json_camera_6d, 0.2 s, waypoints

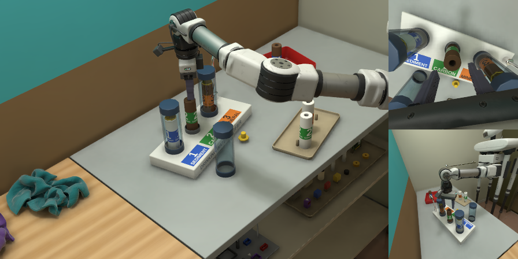R -11 -119 1708, 8 80 60, -2 -60 80, 54. Base. Camera 1949, -8 -80 -59
{"arm": {"position": [-0.011, -0.119, 1.708], "rotation": [-0.996, 0.078, 0.031, -0.022, -0.597, 0.802], "gripper": 0.054}, "base": [0.000, 0.000, 0.000]}

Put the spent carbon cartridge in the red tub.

{"arm": {"position": [-0.015, -0.092, 1.728], "rotation": [-0.997, 0.073, 0.028, -0.021, -0.596, 0.803], "gripper": 0.054}, "base": [0.000, 0.000, 0.000]}
